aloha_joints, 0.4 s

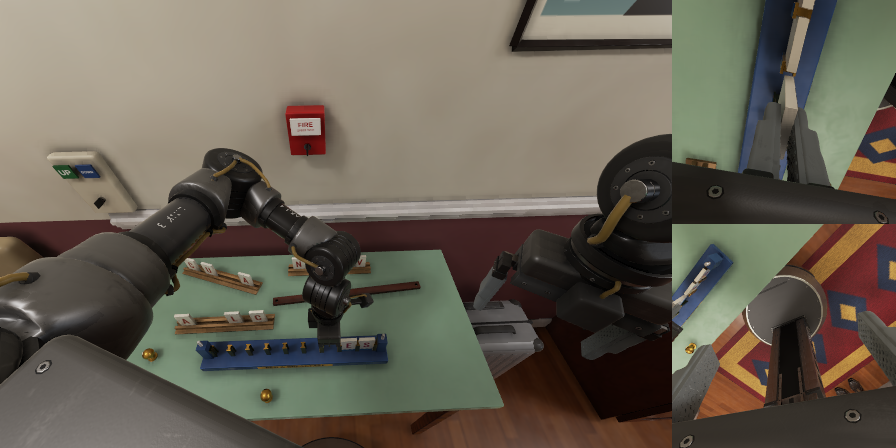R joints 141 23 -112 138 -54 30 -144, 362 -151 469, 0 0 -100, -18 -98 0, 110. L joints 80 18 -114 118 -70 -22 121, 385 134 129, 0 -1 -100, -93 -37 0, 7. Torso joints 909. Head 20 45. Camera 145 28 788, 66 24 -71, 34 -94 0
[1.394, 0.307, -1.988, 2.058, -1.220, -0.379, 2.103, 0.07, 2.466, 0.394, -1.958, 2.409, -0.944, 0.529, -2.510, 1.00, 0.909, 0.350, 0.785]

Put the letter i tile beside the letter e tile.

[1.374, 0.309, -1.995, 2.036, -1.208, -0.394, 2.079, 0.00, 2.466, 0.394, -1.958, 2.410, -0.943, 0.529, -2.510, 1.00, 0.909, 0.350, 0.785]
